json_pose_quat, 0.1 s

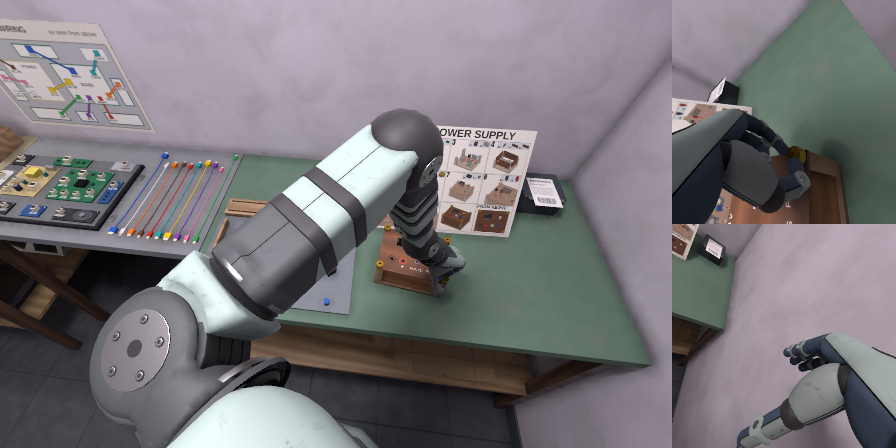R 332 -453 550, 0 0 -100, 100 0 0, 81, tips 13 -10 103, 18 89 104, 3 90 105, -11 90 102. L 552 119 86, 0 0 -100, -89 45 1, 4, tips 19 -27 90, 15 -51 93, 6 -38 53, -9 -36 47. Base. Head 43 52. Camera 109 52 763, 45 42 -79, 69 -73 0
{"right": {"position": [0.332, -0.453, 0.550], "rotation": [0.001, -0.707, -0.707, 0.000], "gripper": 0.081, "thumb": [0.013, -0.010, 0.103], "index": [0.018, 0.089, 0.104], "middle": [0.003, 0.090, 0.105], "ring": [-0.011, 0.090, 0.102]}, "left": {"position": [0.552, 0.119, 0.086], "rotation": [0.001, 0.522, -0.853, -0.003], "gripper": 0.004, "thumb": [0.019, -0.027, 0.090], "index": [0.015, -0.051, 0.093], "middle": [0.006, -0.038, 0.053], "ring": [-0.009, -0.036, 0.047]}, "base": [0.000, 0.000, 0.000], "head": [0.757, 0.906]}

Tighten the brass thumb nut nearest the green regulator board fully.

{"right": {"position": [0.332, -0.453, 0.549]}, "left": {"position": [0.551, 0.117, 0.084], "rotation": [-0.001, 0.511, -0.859, 0.000], "gripper": 0.000, "thumb": [0.016, -0.049, 0.076], "index": [0.021, -0.026, 0.071]}}
